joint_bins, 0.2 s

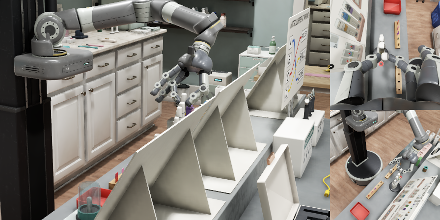R joints -39 77 -80 74 18 80 129, 722 -140 1076, -2 -60 -80, -100 -5 6, 13, tips 0 -20 175, 30 95 176, 0 16 176, -30 98 175. Torso joints 856. Camera 1469 -1715 1536, -44 85 -27, 88 47 2

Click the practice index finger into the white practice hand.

134 131 130 121 130 127 129 0 128 128 128 128 128 128 128 128 128 128 128 128 128
